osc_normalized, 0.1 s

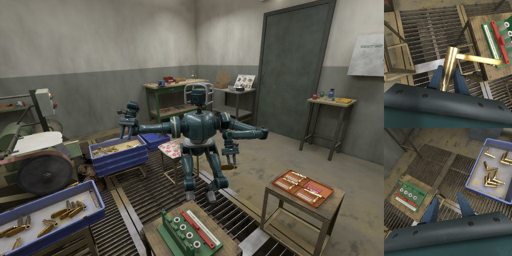R 370 -542 995, 57 -26 -78, -42 -91 0, 44. L 451 135 743, 54 0 -84, 1 -100 1, 27. Base. Camera 1443 -289 1437, -92 14 -36, 17 98 -4

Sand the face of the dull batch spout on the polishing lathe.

[0.000, 0.000, 0.000, 0.000, 0.000, 0.000, 0.21, 0.000, 0.000, 0.000, 0.000, 0.000, 0.000, 0.99, 0.017, -0.101, 0.004]
